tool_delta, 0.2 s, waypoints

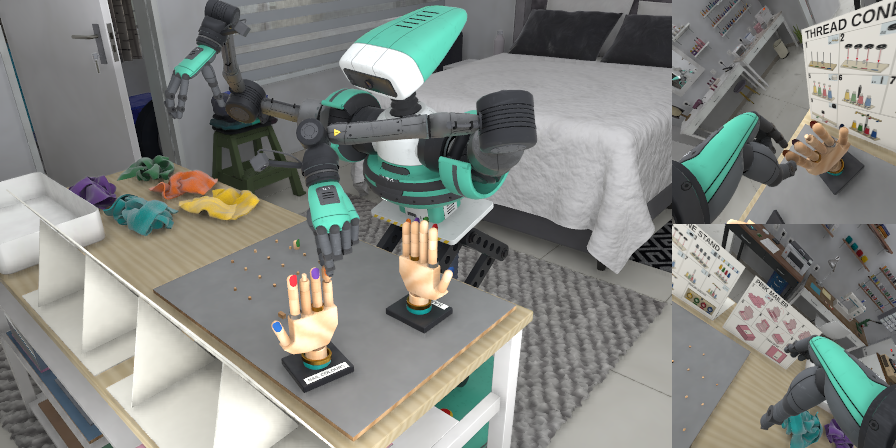R -334 319 1309, -1 100 1, -72 0 -69, 96, tips 15 -12 123, 21 106 124, 4 106 125, -13 107 122, -28 104 102. L -44 488 849, 0 100 -6, -25 5 97, 12, tips 15 -28 124, 15 -66 125, 6 -43 73, -10 -41 64, -22 -40 58. Base. Camera 1512, -3 44 90, 100 6 0

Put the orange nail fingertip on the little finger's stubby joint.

R499500501500501500500 L502501489501500500501t500500500i500500500m500500501r500501501l500500501 B501500500
